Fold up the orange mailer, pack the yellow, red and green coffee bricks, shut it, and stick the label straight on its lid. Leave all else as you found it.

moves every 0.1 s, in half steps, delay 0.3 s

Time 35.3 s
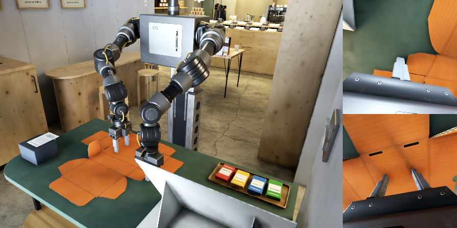C524 R444667509500600500554500584064e419570556 L482667452496600496416499554000e524561485

L484506507503500505500
L486494505509500514500
L488476506517500524500
L482464508521500532500
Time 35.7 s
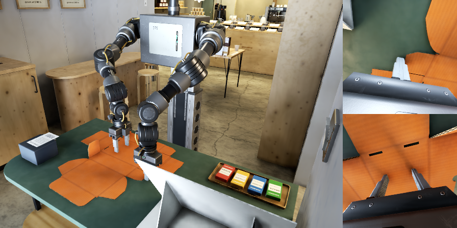C524 R444667509500600500554500584064e419570556 L481667453498600495416500554000e522561485

L477462511521500534500
L470468516521500534500
L465472519519500531500
L462476522518502527500
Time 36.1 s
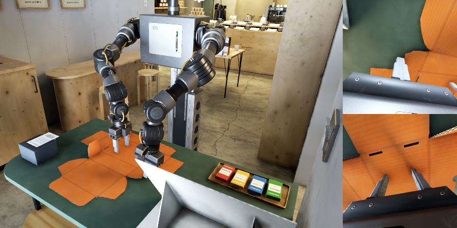C524 R444667509500600500554500584064e419570556 L480663453484599504417484553000e531559482

L457482525515502522500
L446494530506500508500
L436506536496500493500
R500520502 L434512538488500481500
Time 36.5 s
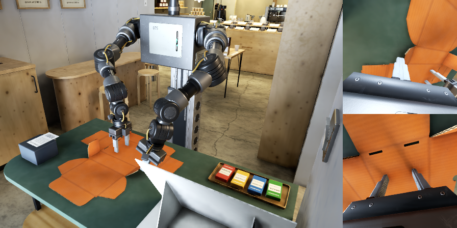C524 R444667509500600500554500584064e419570556 L476656456464592517422460549000e541558479

L433522540485500476500
L438534537487500478500
L450542527491500484500
L467540519494500488500
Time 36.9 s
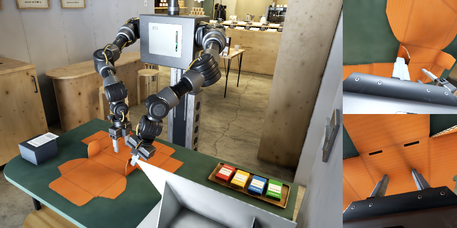C524 R444667509500600500554500584064e419570556 L464656463466593516422463550000e533559481

L479534511
L489520502499500498500
L499504496
L515480487
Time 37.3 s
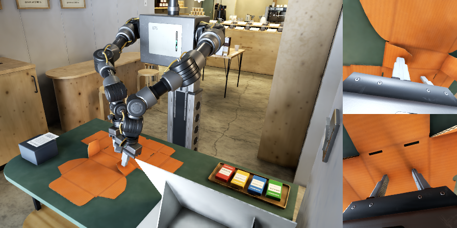C524 R444667509500600500554500584064e419570556 L454663470478597509418477552000e516563489

L532454477
L545440467497500497500
L547440466496500493500
L549444464496500491500
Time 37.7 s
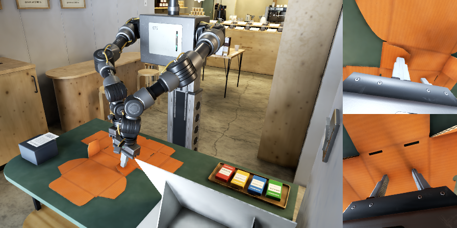C524 R444667509500600500554500584064e419570556 L454663470479597508418478552000e515563489

L547452466496500489500
L530470476496500493500
L511490490
L500502498500500498500
